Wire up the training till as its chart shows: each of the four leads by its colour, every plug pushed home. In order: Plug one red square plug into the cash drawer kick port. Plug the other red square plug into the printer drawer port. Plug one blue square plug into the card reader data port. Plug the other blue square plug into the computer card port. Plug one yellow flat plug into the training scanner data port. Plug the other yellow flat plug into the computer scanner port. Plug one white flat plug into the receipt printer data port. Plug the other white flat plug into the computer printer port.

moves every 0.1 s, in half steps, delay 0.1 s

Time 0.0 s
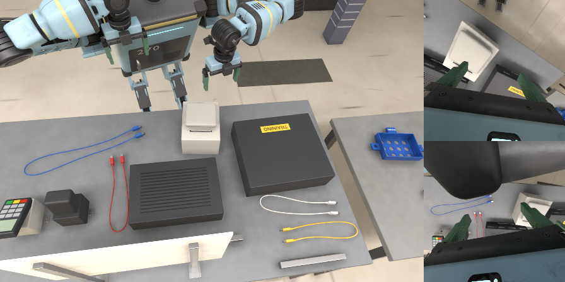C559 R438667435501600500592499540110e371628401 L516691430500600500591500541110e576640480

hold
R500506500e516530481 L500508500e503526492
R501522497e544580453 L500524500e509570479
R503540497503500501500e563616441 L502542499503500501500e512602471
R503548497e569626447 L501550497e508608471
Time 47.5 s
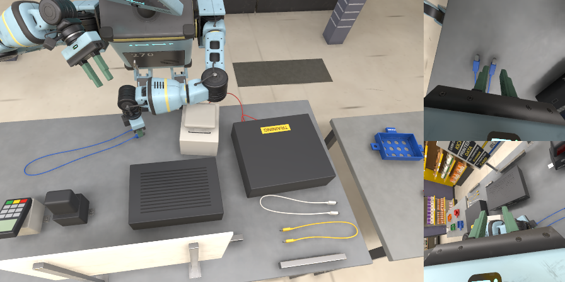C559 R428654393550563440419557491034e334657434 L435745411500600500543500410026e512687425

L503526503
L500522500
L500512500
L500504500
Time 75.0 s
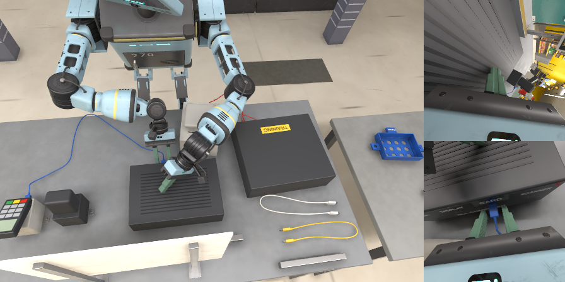C559 R463742371507577436401500488034e384684411 L464729341442569456445428459000e536700431

R496448527 L531458507519482493526e509452496
R493438531500500496500 L557452510527466492500
R489434532502500489500 L577472511534452489500
R486424531501500480500 L588488511534444487500
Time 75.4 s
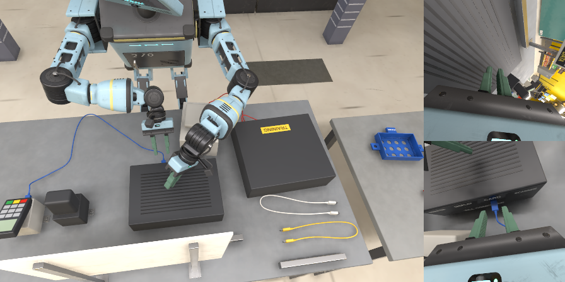C559 R461730377509576436401503488034e381678412 L473722342454579459450439438019e538692430

R483414533501500476500e443466509 L592494511531442486500
R479404534503502469500e434466513 L591494512528440485500
R477398535505502464500e427472518 L591492512524438484500e502480499
R475396535506500461500e425478523 L584494512518440485500e504472500
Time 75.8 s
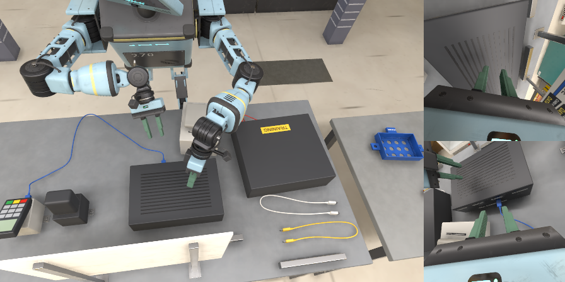C559 R458711385525574437403523489034e370671414 L493720345480591464479460411026e541684431

R475394535504500462500e428480524 L578494508513444484500e503466503
R477400535505500464500e439484524 L559494507508458488500e499476498
R479414530505500468500e447490523 L534500506505474491500
R486438520504500477500 L518500502
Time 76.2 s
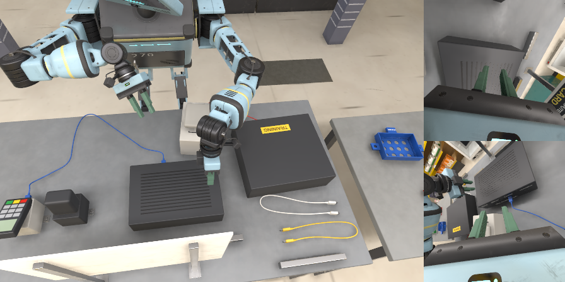C559 R453689392545566439414550490034e354667419 L507719346502595469509469405026e542678432

R492462512503500486500
R498484505 L502502499500500500500
hold
hold
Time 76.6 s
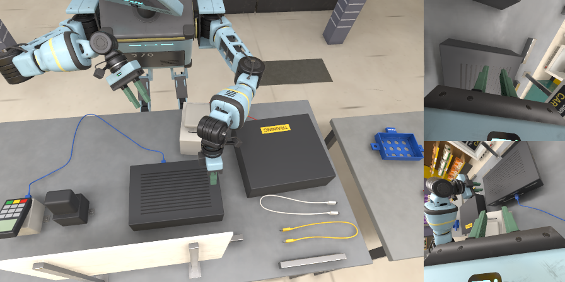C559 R451681395550563441419557491034e349666421 L509719346504595469512469406026e542678432

L498500501
hold
hold
R499500503
hold
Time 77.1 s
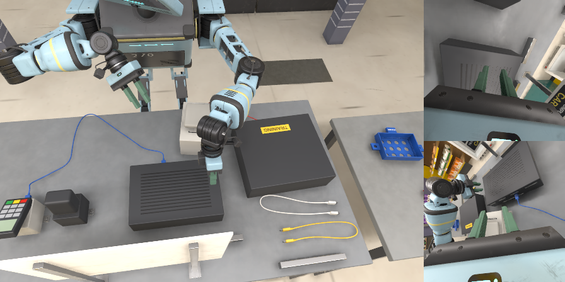C559 R451681395550563441418557491034e349666421 L509719347504595469511469406026e542678432

hold
hold
B500501500
B503505500
B506509500
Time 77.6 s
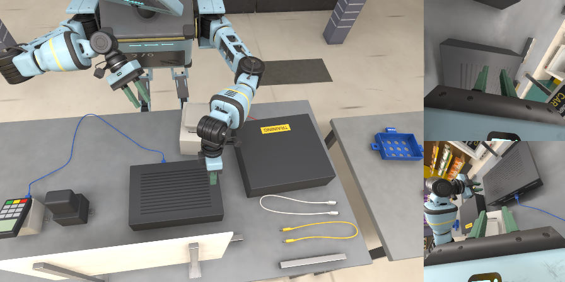C559 R451681395550563441418557491034e349666421 L509719347504595469511469406026e542678432

R504502499 B510514501
B513519501
B516523500
B518527500
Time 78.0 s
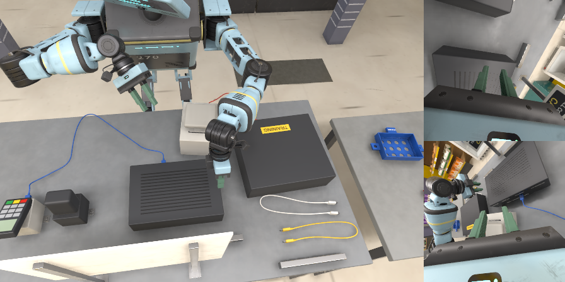C559 R458681391550563441419557491034e355666418 L516719343504595469511469406026e549678428

B520530501
B522533501
B524535501
B526536500
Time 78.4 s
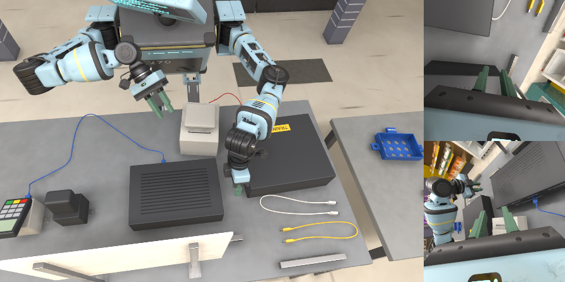C559 R473681384551563441418557491034e369666411 L531719335504595469512469406026e562678422

B526537500
B526537501
B525537501
B524536501
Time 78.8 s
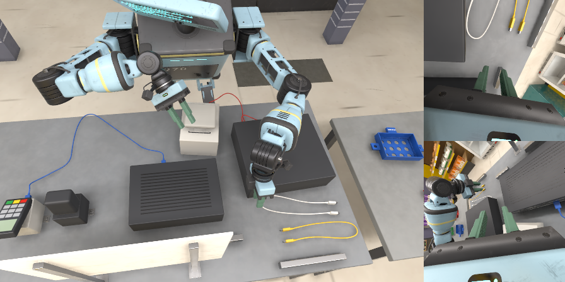C559 R491681374551563441418557491034e386666401 L548719326504595469512469406026e580678412

B523534501
B522532501
B520529500
B518525500
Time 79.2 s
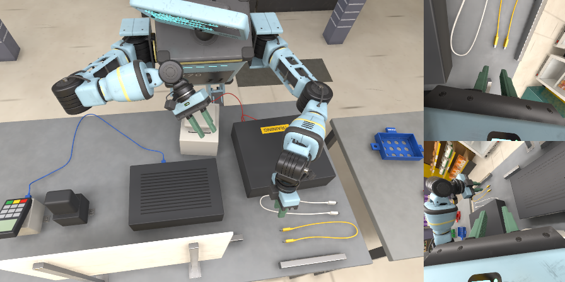C559 R507682366551563441418557491034e403666392 L565719318504595469512469406026e596678404

B515521500
B512518500
B508513500
B505508501
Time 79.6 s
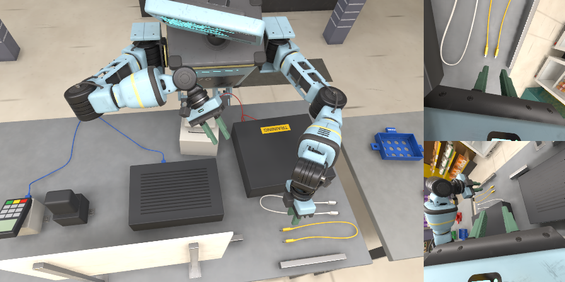C559 R516682361551563441418557491034e413666387 L574719313504595469512469406026e606678398

hold
hold
hold
hold
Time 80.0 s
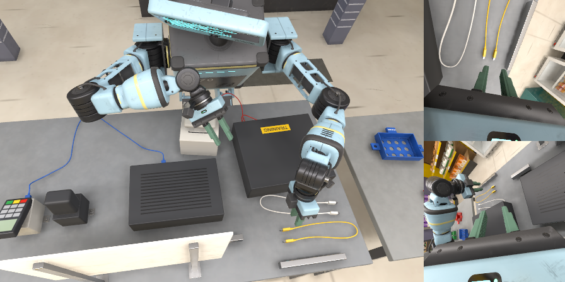C559 R517681360551563441419557491034e415666385 L575719312504595469512469406026e608678398

hold
L499510496
L497522493500498500500
L494542485
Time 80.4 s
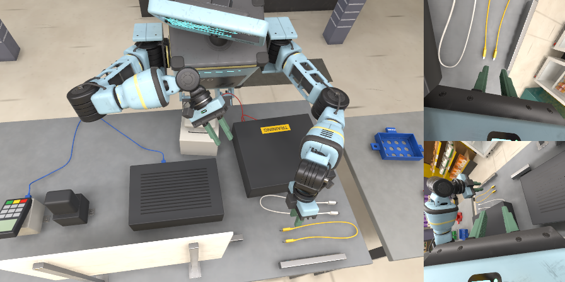C559 R517681360551563441419557491034e415666385 L575720312504595469512469406026e608678398

L492558480500496500500
L491570482
L493568488500498500500
L498552494
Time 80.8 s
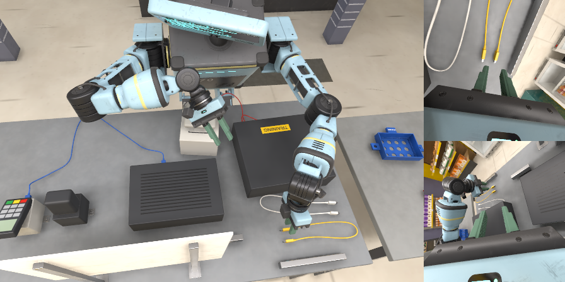C559 R517682360551563441418557491034e415666385 L573733308505595470515469406026e604684396

L499532498
L500514500
L500504500
hold
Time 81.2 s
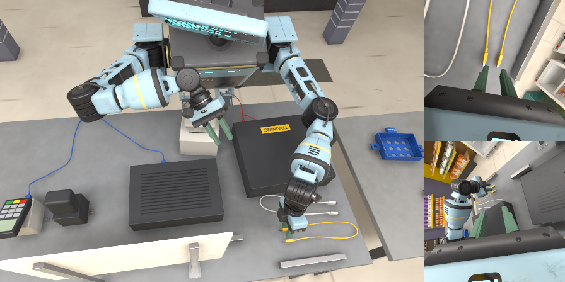C559 R517681360551563441419557491034e415666385 L573739308505595470515469406026e603688395

hold
hold
hold
L499500498
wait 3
L499514509500502500500
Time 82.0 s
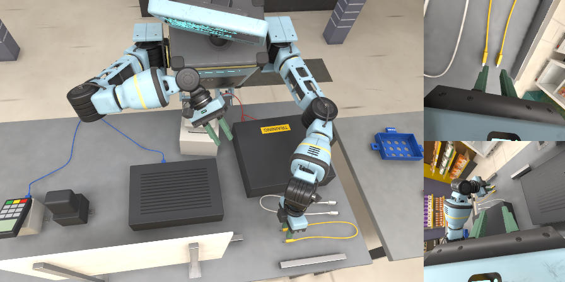C559 R517681360551563441419557491034e415666385 L573739307505595470515469406026e602688395

L498530516500504500500
L498542518e518516508
L497544514500502500500e514516508
L499540509500502500500e509514505
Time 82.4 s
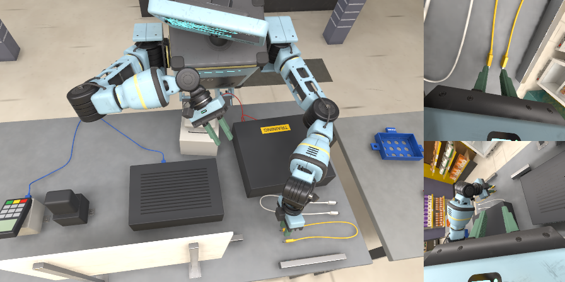C559 R517681360551563441419557491034e415666386 L573744310504595469513469406026e605691396

L500532504e501514502
L500514500
hold
hold
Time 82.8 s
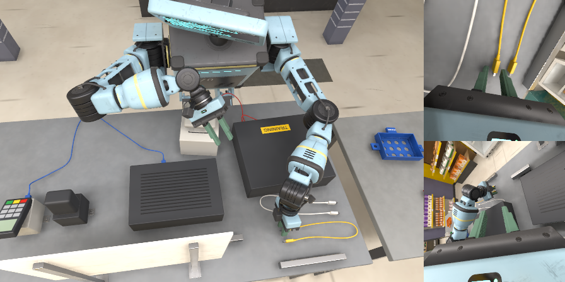C559 R517681360551563441419557491034e415666386 L573751311504595469513469406026e606693397

L500504500500500500474
hold
hold
hold
hold
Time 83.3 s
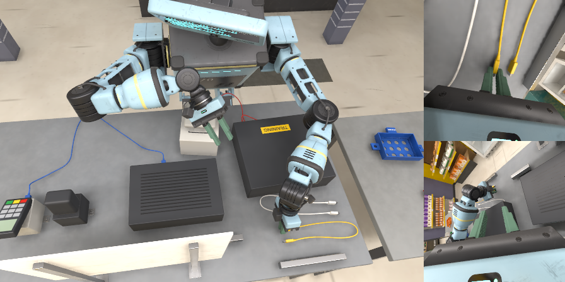C559 R517682360551563441419557491034e415666385 L573751311504595469513469406008e606693397

hold
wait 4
R505510491 L500486500
R512524480 L500470500501500502500
R525548465 L496450500501494508500
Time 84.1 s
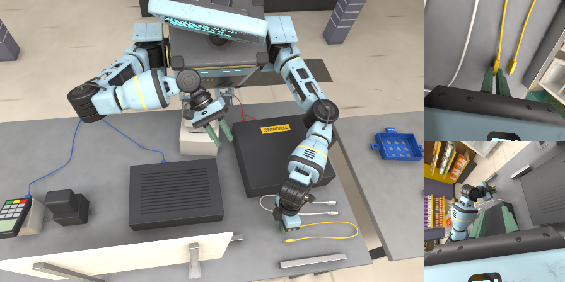C559 R518683359551563441418557491034e416666385 L573749311504595469513469406008e606693397

R537566451 L489442504502484516500
R545580439 L480446510506470532500
R547586434499500498500e536548482 L473458513509458546500
R548586436 L469468514513452551500
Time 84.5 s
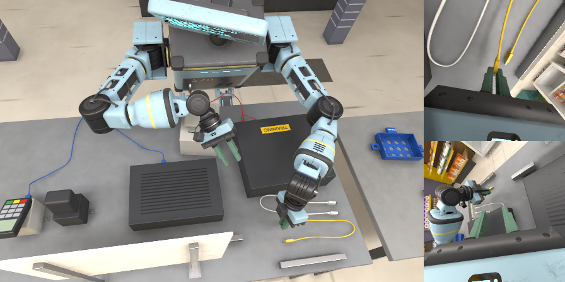C559 R526698348551563441418557491034e422675381 L570738313492596472533476409008e608689398

R547582439 L468472517518450551500
R544574442 L470474516522450551500
R542564447 L470476516526452550500e514510508
R532544462 L470478516530454549500e512510508
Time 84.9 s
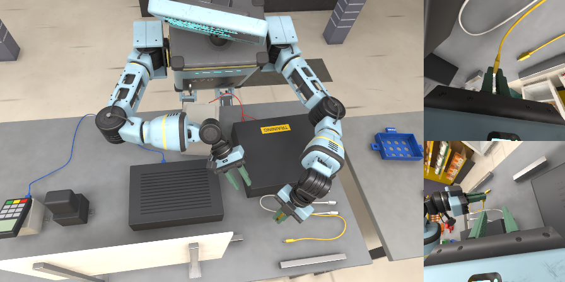C559 R535715335551563441418557490034e431685378 L563732316465591478568508427008e611692399

R522528474502500499500 L470474516532456548500
R510510487 L467474515534458549500
R503506497 L468476517538458547500
L467476515542460546500
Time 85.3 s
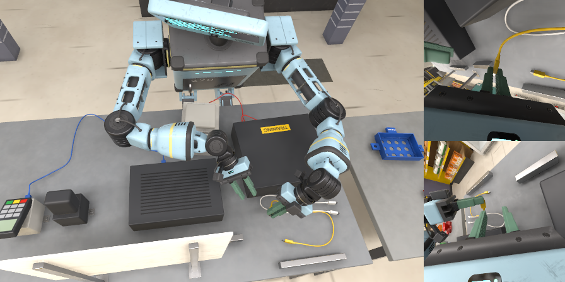C559 R540721330551563442418557491034e436689377 L556726320441579484577549459008e613695401

L465476516545464545500
R500498500 L460484513544470541500
L459492510539474534500
L461506505523484521500
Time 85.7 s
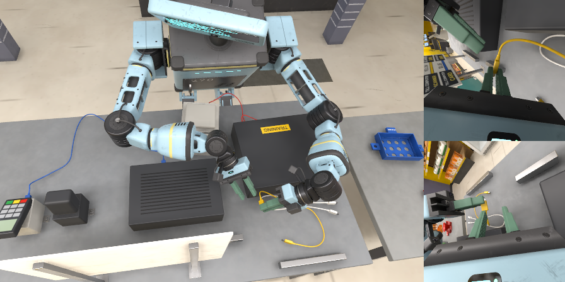C559 R539721330551563442418557491034e436689377 L549722323422562490562578498008e613700402

L470514499e490510495
L482512498501500502500e494500496
hold
hold
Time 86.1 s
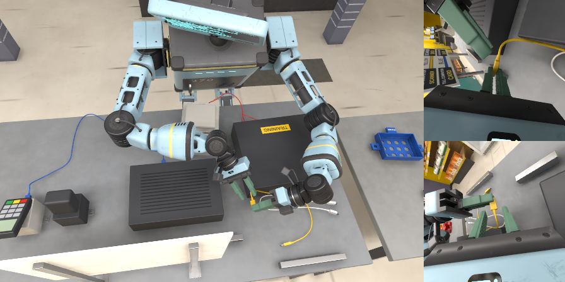C559 R539721330551563442418557491034e436689377 L543724323418557491557582507008e611703401

hold
hold
R506508493
R512514487e514504499
R517520483e516502498
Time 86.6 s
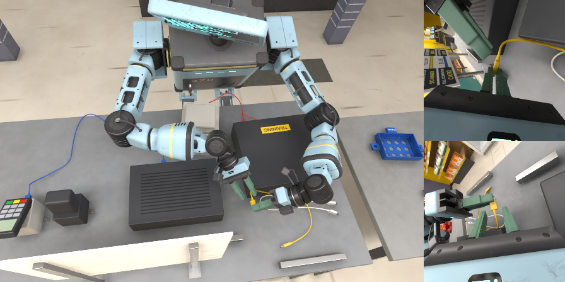C559 R540721329551563441418557491034e437690377 L543724323418557490557582507008e612703401

R519520482
R515520483
R512514487
hold
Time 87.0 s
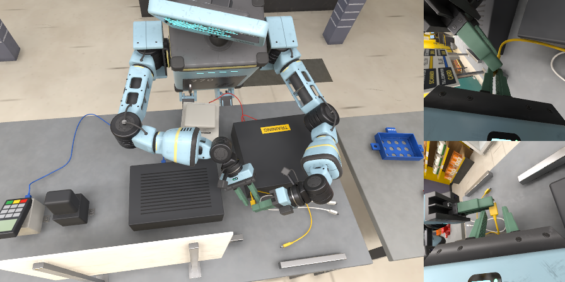C559 R543725326551563441418557491034e441691377 L543724323419557490557582507008e612703401

hold
R500500500
R500500500500500500466
hold
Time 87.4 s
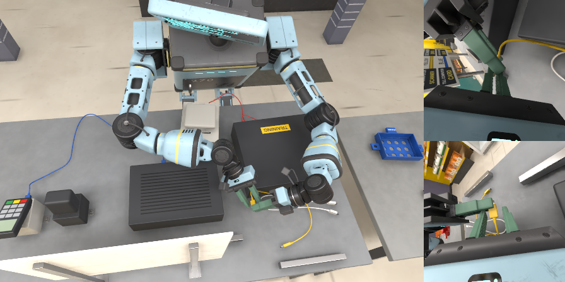C559 R544726325551563441418557491034e442692377 L543724323419557490557582507008e612703401

hold
hold
hold
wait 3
L500498500500500500520
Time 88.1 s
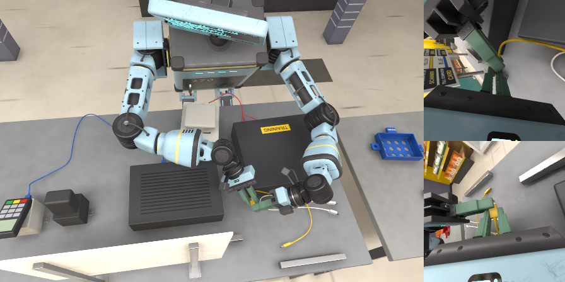C559 R544726325551563442418557491016e442692377 L543724323419557490557582507008e612703401

hold
hold
R500500500
L507496502
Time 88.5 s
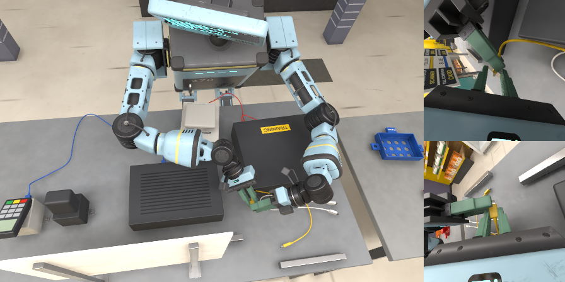C559 R544726325551563441418557491016e442692377 L543724323419557490557582507028e612703401

L520488501
R493504498 L535480497496502495500
R478508494 L546476491489506489500
R459498477 L547484484479512478497
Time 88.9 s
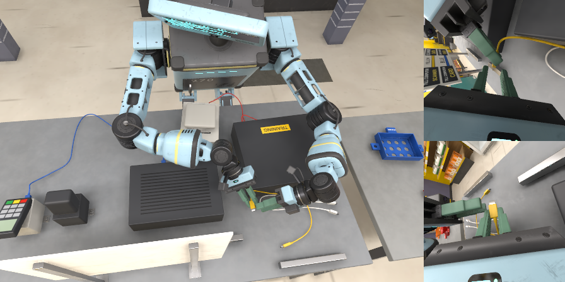C559 R543727325551563441418557491016e442692377 L549721322420559490559581504028e613701402

R440476457 L542498475465520466500
R427454439e451466506 L535510469459526456500
R424444433e455460507 L530518467460530451500
R436448441e466468507 L526518466461532449500
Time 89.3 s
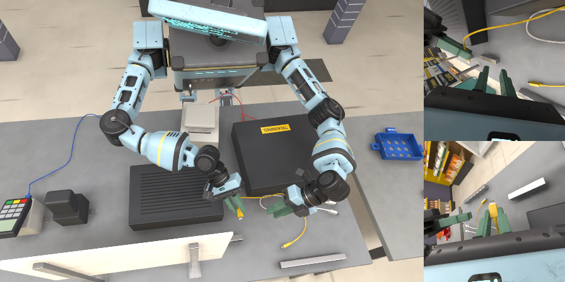C559 R529720315551563441418557491016e433689378 L557721317435575484576560475025e612695400

R456466459 L526520466463534450500
R476480477498500501500 L526518466465536449500
R490492491 L526520466469536448500
L524518467473538446500
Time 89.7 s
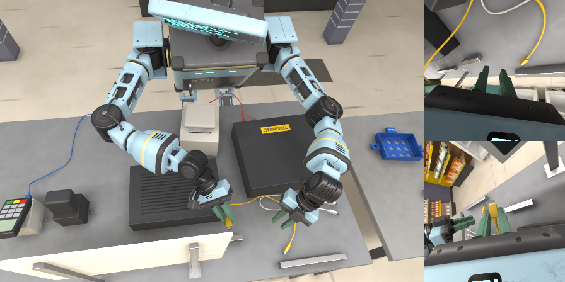C559 R521714307551563441418557490016e428684379 L563725310461589475580519443025e607689397

L524516467476538445500
L526516466480538443500
L524518467484540442500e458480486
L524524467489538444500
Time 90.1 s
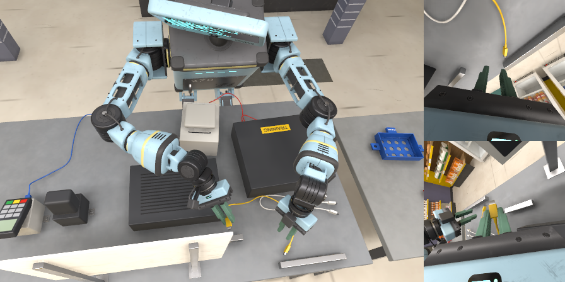C559 R521714307551563441418557490016e428684379 L568729302491594466559478422025e600685394

L523530470490534448500
L515536479494524462500
L507538491497512482500
L503528497
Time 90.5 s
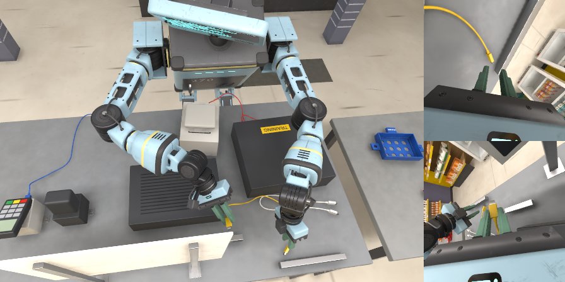C559 R521714307551563441418557490016e428684379 L572736297513591460530458414025e591685392

L500514500
L498504501
hold
hold
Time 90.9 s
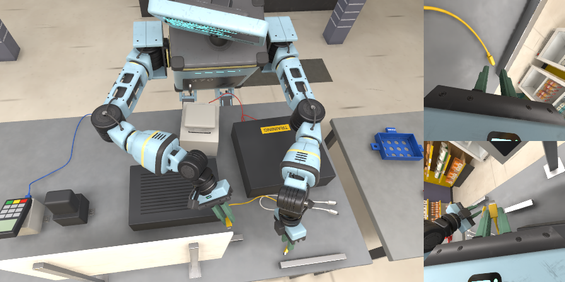C559 R521714307551563441418557490016e428684379 L572739297513591460529458414025e591687392

L502496510502508495500
L504492520506520489500
L507484534510538481500
L506478547513552473500
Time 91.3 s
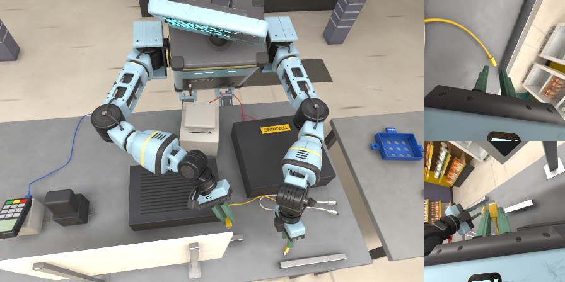C559 R521714307551563441418557490016e428684379 L572738300514591461517459411025e593687393

L507474557517562467500e557470519
L508472564520570464500e556462523
L511470567522574463500
L511470567523574465500
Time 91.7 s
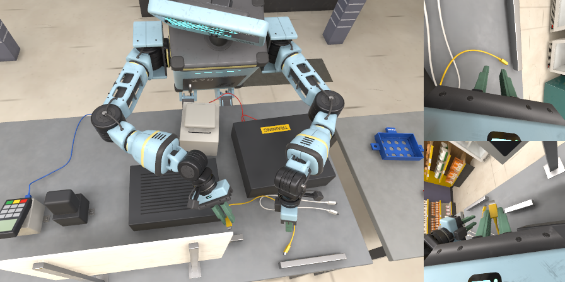C559 R521714307551563441418557490016e428684379 L574732312519591463464472411025e605681396

L509470567523574465500
L509470567525574465500
L509470567527574466500
Re498500501 L508468565528574468500e530464523
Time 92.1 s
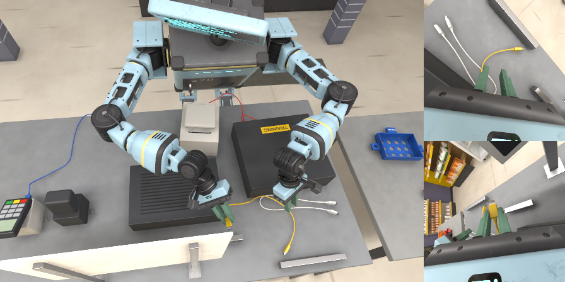C559 R521714307551563441418557490016e428684379 L576725327524591467418500442025e615675401

L511468567528574468500e529464525
L509470567529574469500e524466523
L509470567531574471500
L508468565531574471500
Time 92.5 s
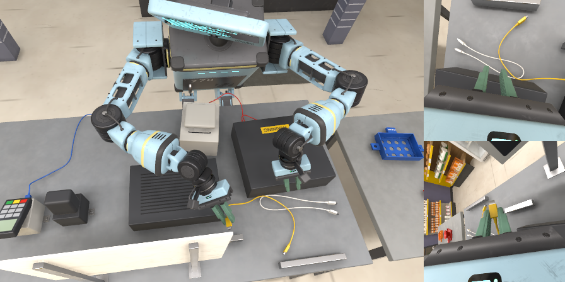C559 R521714307551563441418557490016e428684379 L578719341528591470404529496025e622667407

R500500500 L509472561528568474500
L508476553525558477500
L506480538519542482500
L503488525515528488500
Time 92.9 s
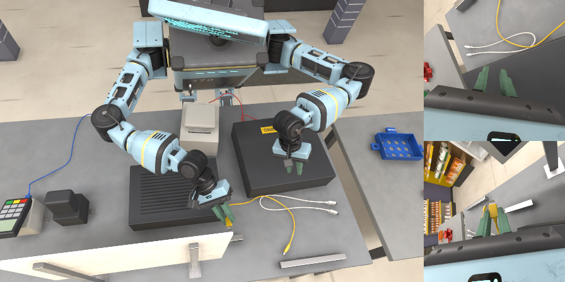C559 R521714307551563441418557490016e428684379 L580713353533591473421542546025e626663412

L501494513509514494500
hold
L500500500
hold
B500499500
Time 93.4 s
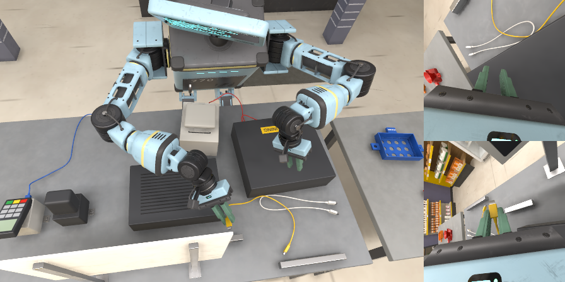C559 R521714307551563441418557490016e428684379 L581712356534591475428542555025e627661413

B501495500
B502487500
B503479501
B503475501
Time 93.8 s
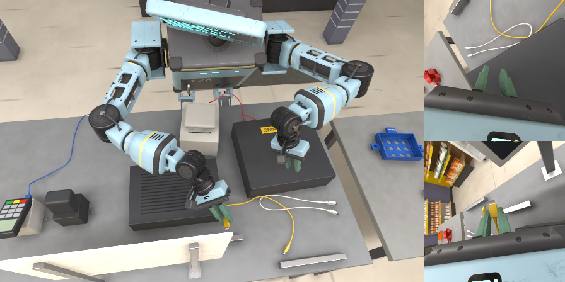C559 R518714306551563441418557490016e425684378 L578712355534591475427542554025e625661412

B503476500
B503481500
B502490500
hold
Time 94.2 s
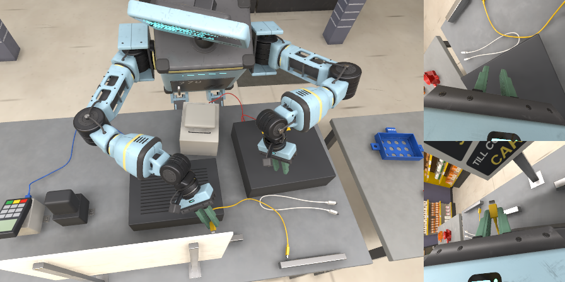C559 R508714304551563441419557490016e416684376 L568712352534591475428542554025e615661410

hold
hold
hold
hold
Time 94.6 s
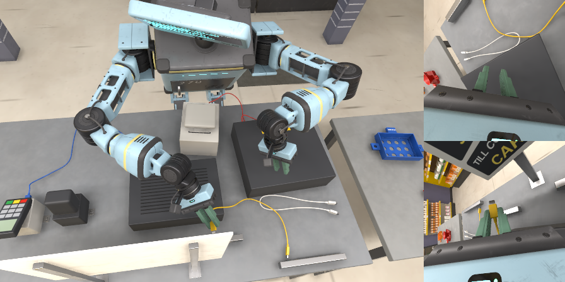C559 R509714304551563441418557490016e415684376 L569712352534591475427542554025e615661409

hold
hold
L500504489498494505500
L499510477494484513500
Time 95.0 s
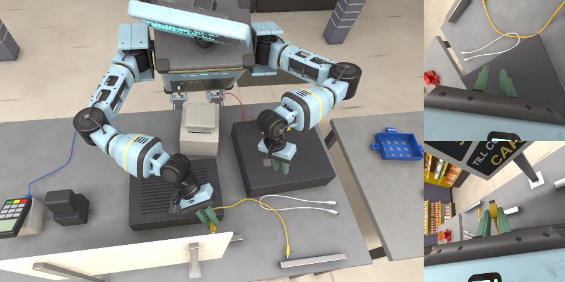C559 R509714304551563441418557490016e415684376 L568712352534591475427542554025e615661409

L500518455490472523500
L501524437485460532500
L500528423484450541500
L499530415485444544500
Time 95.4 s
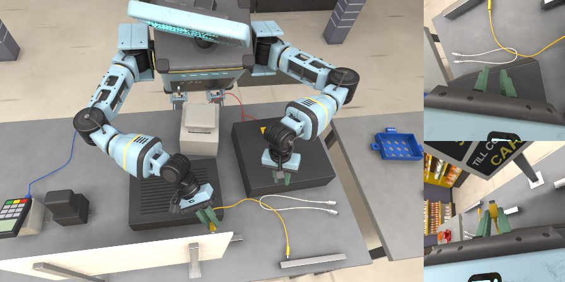C559 R509714304551563441418557490016e415684376 L568716341522594474410529531025e614666408

L498532413489440547500e484532481
L498532413491440549500
L498530413493440548500
L498530413497440548500
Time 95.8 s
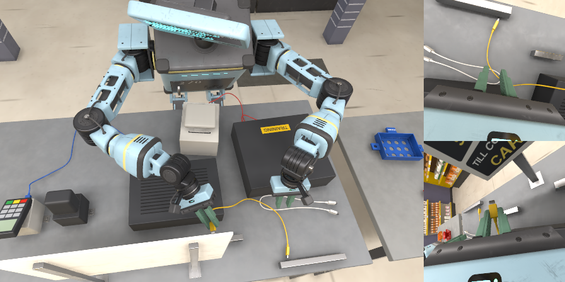C559 R509714304551563441418557490016e415684376 L568723323500596473401496487025e611673404

L498530413501442547500
L499532415505446545500
L498534428505454539500
L499538442504462533500
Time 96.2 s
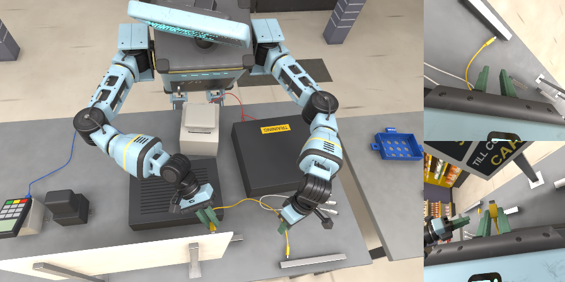C559 R509714304551563441418557490016e415684376 L567730305479593471421466448025e601682396

L498538458505470524500
L499536477503484512500
L499528492
L501516497
